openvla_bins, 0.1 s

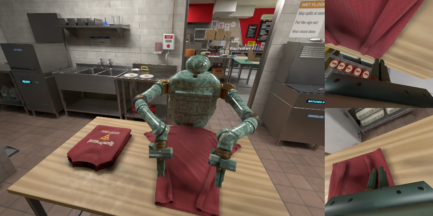R -7 315 701, 1 98 -19, -97 5 23, 6. L 251 343 659, -24 96 -15, 97 22 -10, 2. Base. Camera 1467, 2 -90 -43

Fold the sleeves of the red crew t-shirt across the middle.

122 118 140 135 127 128 37 139 120 136 134 130 126 38 128 128 128
